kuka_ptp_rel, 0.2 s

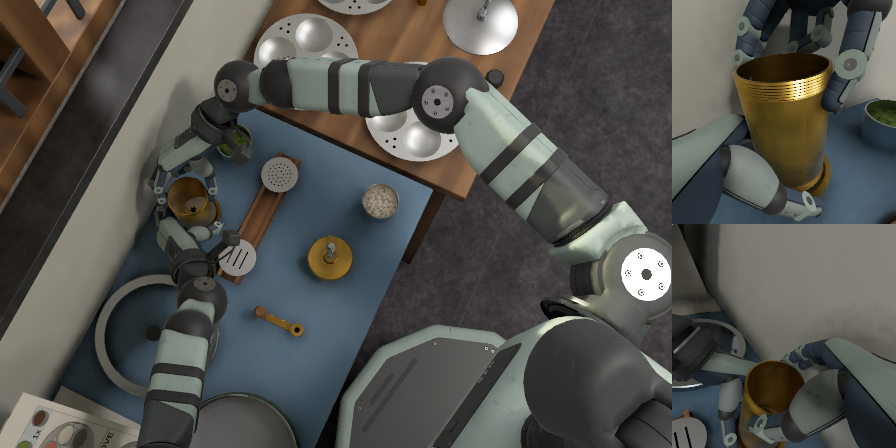R joints 99 14 46 55 -1 -43 -36, 613 -5 105, -37 42 -83, 74 67 1, 53, tips 13 6 104, 20 72 105, 5 72 105, -9 37 47. L joints 91 21 52 85 6 26 -8, 609 -2 16, 13 -66 -74, -98 -20 0, 64, tips 13 -2 105, 20 -77 106, 5 -78 105, -9 -36 46. Torso joints 704. Base. Camera 252 125 1272, 13 -19 -97, -80 -61 1

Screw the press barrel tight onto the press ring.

R: PTP_REL {A1 -0.21, A2 -0.10, A3 -0.02, A4 -0.17, A5 -0.08, A6 0.04, A7 -0.04}
R: GRIP(38.4)
L: GRIP(48.1)
